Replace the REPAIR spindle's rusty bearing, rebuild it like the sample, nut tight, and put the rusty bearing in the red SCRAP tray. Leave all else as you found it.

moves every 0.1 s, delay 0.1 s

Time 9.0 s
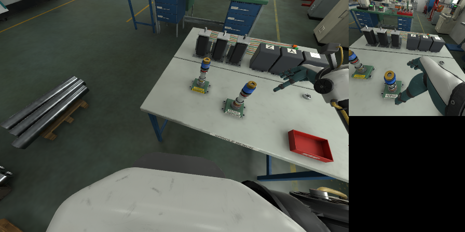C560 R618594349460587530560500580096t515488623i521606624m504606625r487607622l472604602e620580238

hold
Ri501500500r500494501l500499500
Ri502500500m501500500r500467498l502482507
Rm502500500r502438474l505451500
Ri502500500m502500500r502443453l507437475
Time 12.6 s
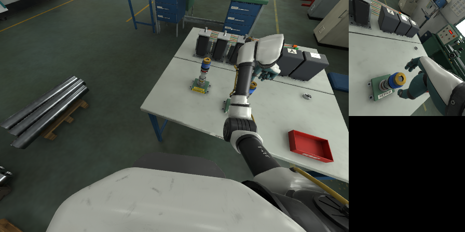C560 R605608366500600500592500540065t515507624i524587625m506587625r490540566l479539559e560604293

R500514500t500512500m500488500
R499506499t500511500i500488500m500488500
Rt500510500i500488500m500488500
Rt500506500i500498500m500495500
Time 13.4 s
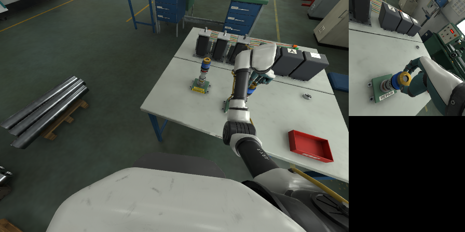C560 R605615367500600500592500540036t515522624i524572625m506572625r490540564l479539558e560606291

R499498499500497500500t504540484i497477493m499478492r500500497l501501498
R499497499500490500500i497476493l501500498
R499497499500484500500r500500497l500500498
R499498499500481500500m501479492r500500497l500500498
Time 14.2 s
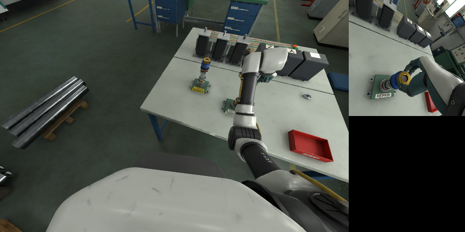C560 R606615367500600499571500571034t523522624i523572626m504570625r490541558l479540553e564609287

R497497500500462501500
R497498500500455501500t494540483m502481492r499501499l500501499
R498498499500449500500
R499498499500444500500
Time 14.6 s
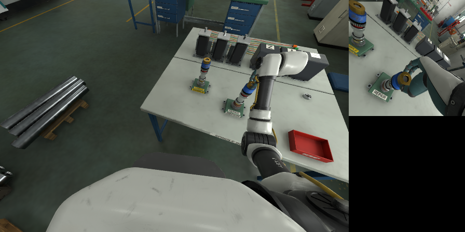C560 R605615367500600500524500597034t513522624i524571625m505571625r490541557l478541551e576609281

R500498499500444501500t504541484i498479494r500502499
R500498499500446501500
R500497499501458501500
R499497499501478500500t506541484
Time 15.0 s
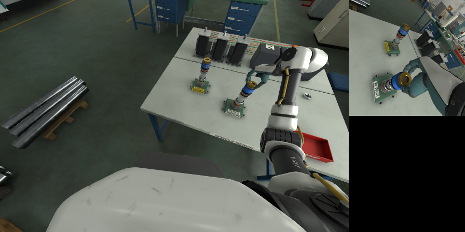C560 R605615367500600500452500587034t511521624i525570625m506571625r490543556l478541551e589600281

R499497499500493500500
hold
Rt507541483
hold
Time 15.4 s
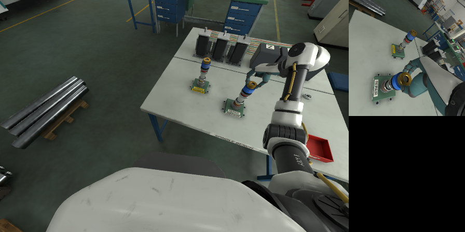C560 R605615367500600500442500581034t512521624i526570626m506571625r490543556l478541551e590597282

hold
Rt508541483
R500497499
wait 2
Rt505532489i496484495m499484494
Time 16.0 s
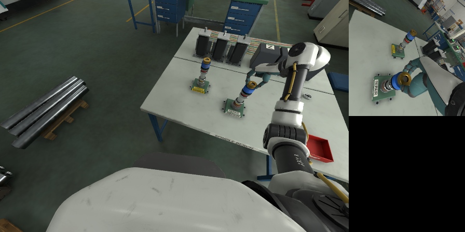C560 R605615367500600500442500581034t513521624i526570626m506571625r490543556l478541551e590596282

Rt502511498i498494499m500494499
Rt500499500i500501500m500501500
Rt499497500i501503500m501503500
Rt499496500i501505500m500505500
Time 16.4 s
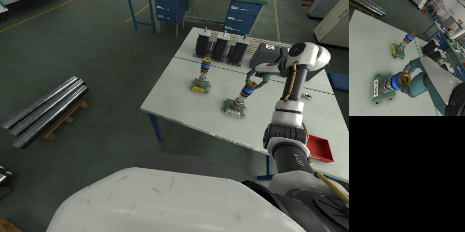C560 R605614367500600500442500581037t514520624i525571626m506572626r490543556l478541551e590596282

Rt500486499i499514499m500515499r500498504l500500503
Rt501489500i498513499r500499503l500499503
R498498499t501493500i498508499m500506499r500498507l501498506
Rt501500500i499501500m500499500r500499504l500499504
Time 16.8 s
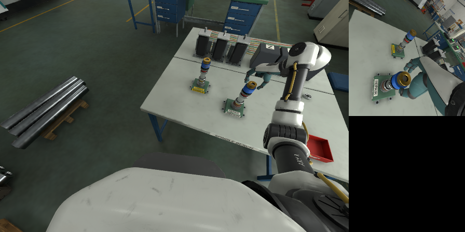C560 R606614367500600500442500581060t514509624i525583625m506585625r490542558l478541553e590596283

Ri499498500r500500504l500500503
Rr500500502l500500502
Rr500500502
Rr500500502
Rr500500502l501500501
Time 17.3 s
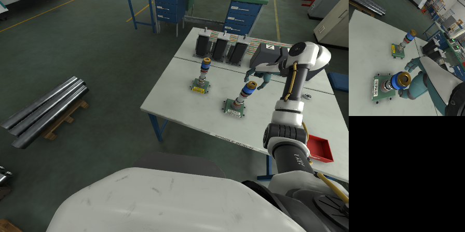C560 R605614367500600500442500581060t515509624i524584625m506584625r490541565l478540558e590596283

Rr500499501
Rr500499501
R498499499l500499501
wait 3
R494499505
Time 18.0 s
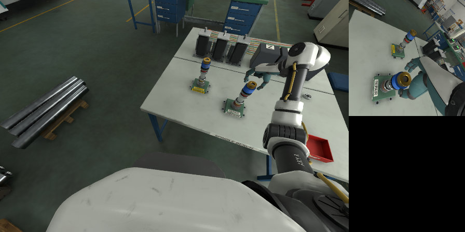C560 R605614367500600500442500581060t515509624i524584625m506584625r490540566l479539560e590596283

R491499512500501500500
R496499519500504500500
R504498523500508499500
R501498525500510500500t499506500
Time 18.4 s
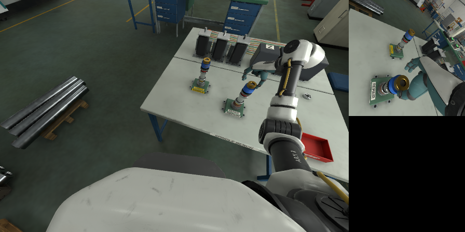C560 R604615372500600499445500583066t516503624i524584625m506584625r490540566l479539560e587595287

R491498524501511500500t499510500
R480498516501511500500t502511501
R474497505501511500500t507512501
R477497490500511500500t511509501
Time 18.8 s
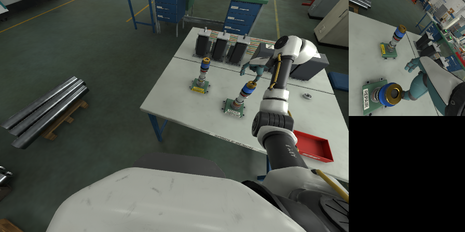C560 R602615380500600500457500590060t504509623i523584625m506584625r490540566l479539560e581592292

R484498478500511500500t517503502
R500499473500512500500t513495501
R514500475500512500500t508491501
R525500485500512500500t502489500
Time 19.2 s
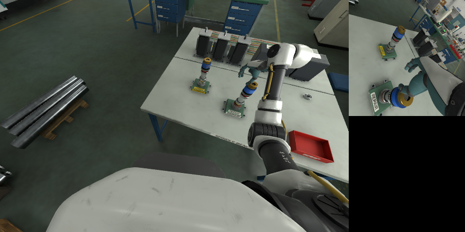C560 R599614373500600501471500596049t522520624i523584625m506584625r490540566l479539560e581601286

R529500497499511500500t497489500
R526500511499510500500t493490500
R518499521500510500500t489497500
R504498525501510499500t490505501
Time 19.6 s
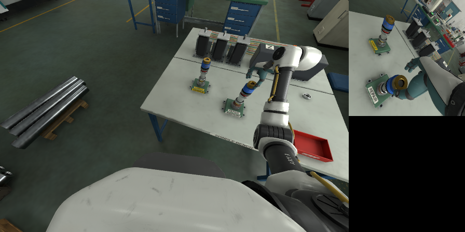C560 R608615374500600499485501599069t525500624i523584625m506584625r490540566l479539560e584600285

R491498525501511499500t490511500
R479499516501511500500t497513500
R473498505501511500500t505514501
R475498490501512500500t514510502
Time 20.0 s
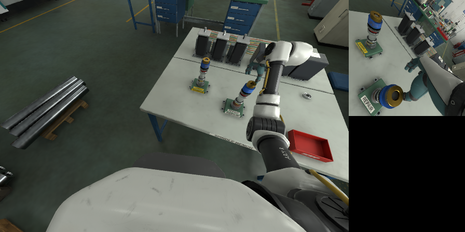C560 R606614380500600500499500600060t498509622i523584625m506584625r490540566l479539560e577598290

R482499478500512500500t520501503
R498501471499512500500t518491502
R514501472499512500500t511485502
R527501482500512500500t503485501
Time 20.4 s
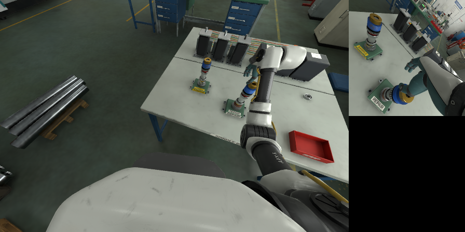C560 R603614373500600500513500599048t522521624i523584625m506584625r490540566l479539560e576604286

R530500495500511500500t497487500
R527500509500511500500t491492500
R518499519500511500500t489501500
R504498525501511499500t491508500
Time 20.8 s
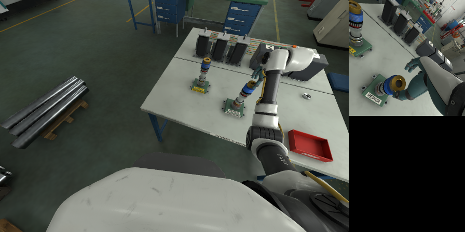C560 R612614373499600499528501596073t522496624i523584625m506584625r490540566l479539560e579604285

R491498525501511499500t496513500
R479498516501511500500t504513500
R472499504501511500500t512511501
R473499489500512500500t519503502
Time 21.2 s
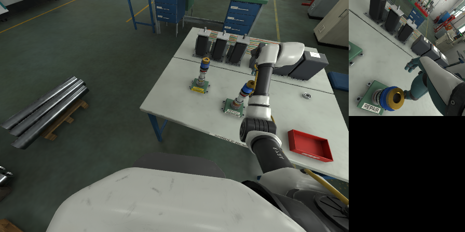C560 R610614379500600500541500591052t500517622i523584625m506584625r490540566l479539560e572600291

R481500476500512500500t519491503
R498502469500513500500t512484503
R514501471500512500500t504484502
R526500483500511500500t499488500
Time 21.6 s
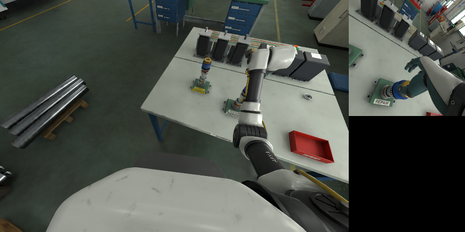C560 R607614372500600501555499584055t524514624i523584625m506584625r490540566l479539560e570606287

R530499495499511500500t495493500
R524499509500511500500
R516497518500511499500t493508501
R503498524501511499500t496514500
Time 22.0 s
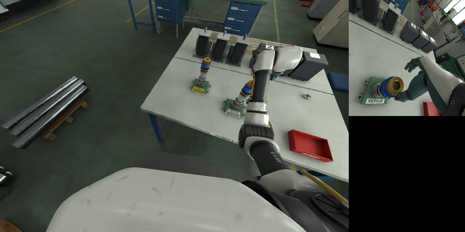C560 R616614371500600499566501575074t516495624i523584625m506584625r490540566l479539560e573605288

R490498524501511500500t503516501
R478499516501512500500t511515501
R471499504501512500500t518509502
R472500489500512500500t520497502
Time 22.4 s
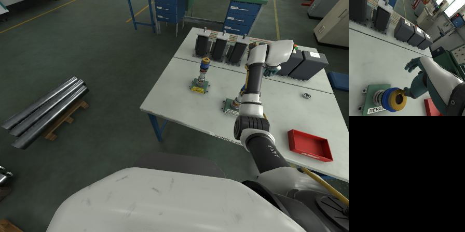C560 R613614377500600500576500565045t504524622i523584625m506584625r490540566l479539560e567600294

R481502476499512500500t514486502
R498501469500512500500t505482501
R513500471500511500500t499483501
R525499481500511500500t496488500
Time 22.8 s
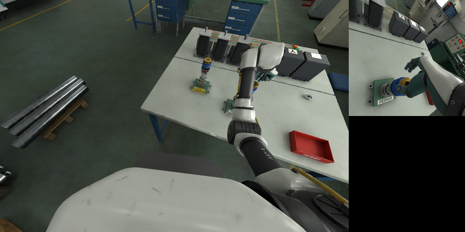C560 R609614369500600501585500553057t528512624i523584625m506584625r490540566l479539560e565605290

R529499493499511500500t495495500
R524499508500511500500t493504500
R516499519500511499500t494510500
R501499525501511499500t501511500
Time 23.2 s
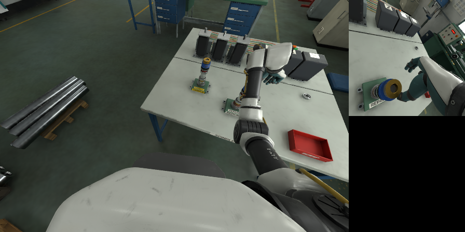C560 R619614368499600500592501540068t510501624i523584625m506584625r490540566l479539560e569603292

R486499523500511499500t507508501
R475499513500512500500t512502501
R469500500500512500500t513493502
R473501484500512500500t508484502
